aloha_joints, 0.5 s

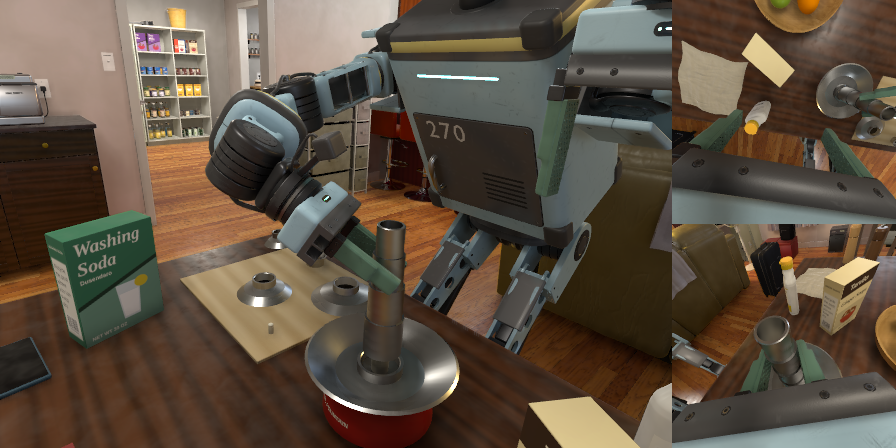R joints 108 -7 -86 46 134 -72 96, 498 192 195, -48 70 -53, 82 57 0, 35. L joints 138 69 -89 107 101 -104 39, 464 386 327, 0 0 -100, 0 -100 0, 110. Torso joints 346. Camera 798 474 407, -57 -74 -36, -79 61 3
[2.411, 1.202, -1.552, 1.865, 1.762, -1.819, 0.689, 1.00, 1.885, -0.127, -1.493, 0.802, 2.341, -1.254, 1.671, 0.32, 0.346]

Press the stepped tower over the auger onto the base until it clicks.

[2.410, 1.202, -1.552, 1.866, 1.762, -1.819, 0.689, 1.00, 1.865, -0.136, -1.494, 0.780, 2.329, -1.255, 1.651, 0.21, 0.347]
